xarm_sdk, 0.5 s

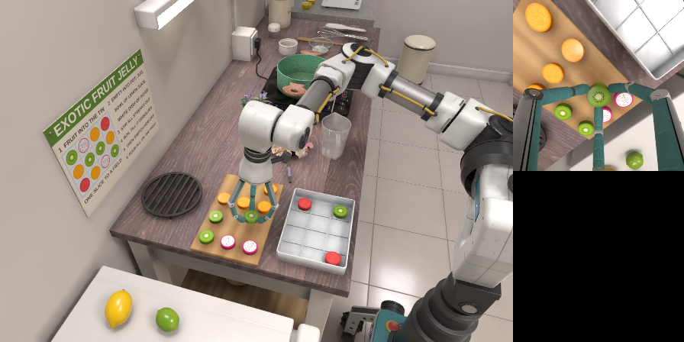R 564 98 72, 5 6 -100, -39 92 3, 34, tips 0 -23 199, 20 12 200, -21 12 200. Base. Camera 303 640 808, 30 -66 -69, -91 -41 0
arm.set_servo_cartesian([563.9, 98.5, 72.0, 178.1, 4.2, -157.1])
arm.set_gripper_position(166)
arm.move_thumb(0.0, -22.6, 199.4)
arm.move_index(20.3, 12.0, 199.6)
arm.move_middle(-20.9, 12.4, 199.6)
base.move(0.0, 0.0, 0.0)

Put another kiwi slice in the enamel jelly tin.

arm.set_servo_cartesian([440.5, 100.7, 68.9, 171.1, 15.9, -158.4])
arm.set_gripper_position(94)
arm.move_thumb(0.0, -18.1, 198.4)
arm.move_index(15.0, 8.4, 198.2)
arm.move_middle(-15.5, 8.8, 198.1)
base.move(-0.1, 0.0, 0.0)
